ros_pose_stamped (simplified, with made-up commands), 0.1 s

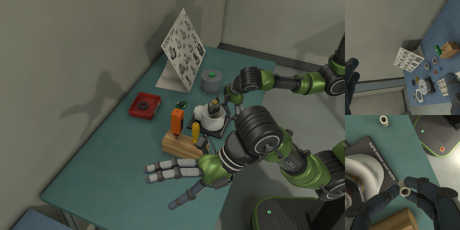R 450 -211 949, -5 6 -100, -67 74 8, 5, tips 0 -11 145, 12 11 146, -12 10 147. L 717 391 1312, 92 25 -32, -31 -8 -95, 126, tips 0 75 145, 12 -74 147, -12 -74 147. Base. Camera 696 751 1888, 1 -72 -70, -100 -1 0
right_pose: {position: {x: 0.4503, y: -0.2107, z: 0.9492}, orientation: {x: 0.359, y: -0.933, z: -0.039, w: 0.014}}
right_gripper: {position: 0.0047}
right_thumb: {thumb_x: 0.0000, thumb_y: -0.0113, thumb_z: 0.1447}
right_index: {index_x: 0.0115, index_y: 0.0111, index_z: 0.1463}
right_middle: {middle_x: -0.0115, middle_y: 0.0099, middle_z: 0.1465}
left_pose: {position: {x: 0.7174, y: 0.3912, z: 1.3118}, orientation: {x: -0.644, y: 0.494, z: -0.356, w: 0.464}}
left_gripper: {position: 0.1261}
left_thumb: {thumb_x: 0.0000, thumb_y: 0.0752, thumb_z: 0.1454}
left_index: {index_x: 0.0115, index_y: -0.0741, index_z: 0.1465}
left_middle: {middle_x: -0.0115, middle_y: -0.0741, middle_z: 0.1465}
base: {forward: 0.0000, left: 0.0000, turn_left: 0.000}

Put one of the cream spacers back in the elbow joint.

right_pose: {position: {x: 0.4909, y: -0.2280, z: 0.9946}, orientation: {x: 0.359, y: -0.932, z: -0.039, w: 0.015}}
right_gripper: {position: 0.0000}
right_thumb: {thumb_x: 0.0000, thumb_y: -0.0024, thumb_z: 0.1408}
right_index: {index_x: 0.0115, index_y: 0.0026, index_z: 0.1427}
right_middle: {middle_x: -0.0115, middle_y: 0.0030, middle_z: 0.1434}
left_pose: {position: {x: 0.7174, y: 0.3911, z: 1.3119}, orientation: {x: -0.644, y: 0.494, z: -0.356, w: 0.464}}
base: {forward: 0.0001, left: -0.0003, turn_left: -0.001}
